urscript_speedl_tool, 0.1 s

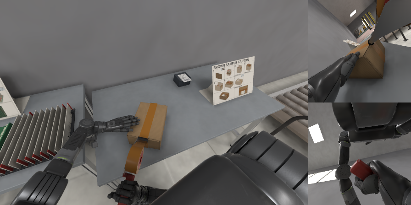R -167 568 75, -89 -44 15, 40 -89 -23, 0, tips 26 51 114, 21 42 89, 6 32 76, -8 27 74, -20 29 74. L -166 655 384, 41 90 16, -84 44 -33, 30, tips 56 -104 74, 26 -144 97, 4 -154 102, -17 -144 97, -40 -123 85. Base. Head -32 46. Camera 702, 0 72 69, 100 0 0

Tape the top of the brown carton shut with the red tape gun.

speedl(in_tool([0.004, -0.046, -0.024, 0.02, -0.07, 0.11]), a=5) # right
rq_move(255) # right
set_thumb([0.010, 0.003, -0.003]) # right
set_index([0.000, 0.000, 0.000]) # right
set_middle([0.000, 0.000, 0.000]) # right
set_ring([0.000, 0.000, 0.000]) # right
set_little([0.000, 0.000, 0.000]) # right
speedl(in_tool([0.000, 0.000, 0.000, 0.00, 0.00, 0.00]), a=5) # left
rq_move(216) # left
set_thumb([0.000, 0.000, 0.000]) # left
set_index([0.000, 0.000, 0.000]) # left
set_middle([0.000, 0.000, 0.000]) # left
set_ring([0.000, 0.000, 0.000]) # left
set_little([0.000, 0.000, 0.000]) # left
set_base([0.000, 0.000, 0.00])
set_head([0.00, 0.00])
